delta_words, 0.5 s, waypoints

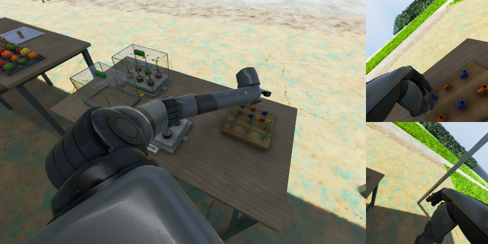R 552 127 -26, 0 100 0, 78 0 62, 96, tips 17 -13 122, 29 106 123, 6 107 125, -18 107 121. L 306 569 610, 0 100 0, -47 0 -88, 18, tips 17 -30 123, 25 -64 125, 6 -64 124, -13 -40 66. Base. Head 52 50. Camera 1446, 0 77 64, 100 0 0

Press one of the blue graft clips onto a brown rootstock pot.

R right 0 L right 2 down 25 away 6 tipaway 0 open 1t500501500i500500500m500500500r500500500 B500500500
